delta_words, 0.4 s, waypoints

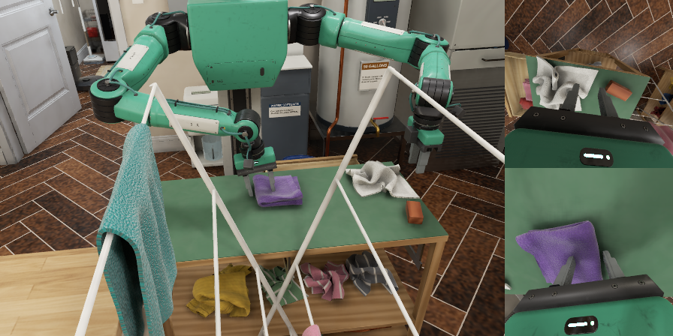R 2 669 966, 16 99 1, -98 16 -9, 55. L 425 584 941, 0 100 5, 8 5 -100, 38. Base. Camera 1531, -2 53 85, 100 4 0

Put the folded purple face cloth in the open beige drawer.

R right 4 down 1 away 1 tipright 1 close 11 L right 0 B500500500
